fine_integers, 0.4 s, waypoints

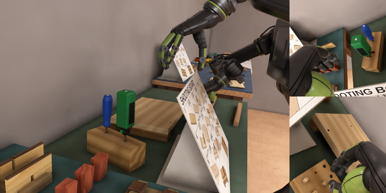R 362 -1 83, 11 3 -99, 92 37 11, 14, tips 15 32 124, 23 61 126, 6 61 125, -10 40 66, -21 39 60. L 439 399 321, 0 0 -100, -98 -20 0, 73, tips 15 -3 124, 21 -91 125, 4 -91 125, -12 -91 122, -27 -89 109. Base. Camera 414 1060 408, 17 -95 -26, -98 -19 7
36180,-140,8260,17109,25379,1298,1416,1534,3208,12381,2344,6129,12588,596,6119,12512,-966,4034,6585,-2134,3933,5957,43918,39871,32104,-24363,19824,-76,7288,1461,-298,12429,2127,-9087,12546,386,-9084,12515,-1222,-9136,12173,-2690,-8945,10902,0,0,0

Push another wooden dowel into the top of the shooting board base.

35654,-252,6664,17101,25385,1286,808,1534,3508,12381,2344,5429,12488,596,5619,12512,-973,4066,6623,-2092,3943,5915,43944,39799,32114,-24321,19809,-90,7303,1454,-292,12427,2150,-9099,12541,389,-9100,12517,-1219,-9151,12173,-2766,-9290,10763,52,-56,-1
